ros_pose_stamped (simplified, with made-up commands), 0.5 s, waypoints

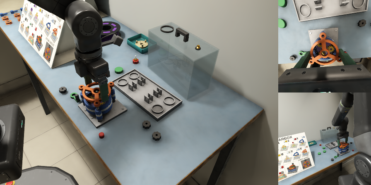R 436 1 95, 0 0 -100, 36 -93 0, 87. Base. Camera 407 -542 567, 22 70 -68, 95 -31 -1
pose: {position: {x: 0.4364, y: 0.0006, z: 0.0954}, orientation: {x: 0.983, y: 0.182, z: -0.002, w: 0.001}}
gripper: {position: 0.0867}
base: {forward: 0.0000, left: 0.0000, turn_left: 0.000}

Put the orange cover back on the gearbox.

pose: {position: {x: 0.4359, y: 0.0012, z: 0.0741}, orientation: {x: 0.983, y: 0.182, z: -0.001, w: 0.001}}
gripper: {position: 0.0771}
base: {forward: -0.0001, left: 0.0000, turn_left: 0.000}
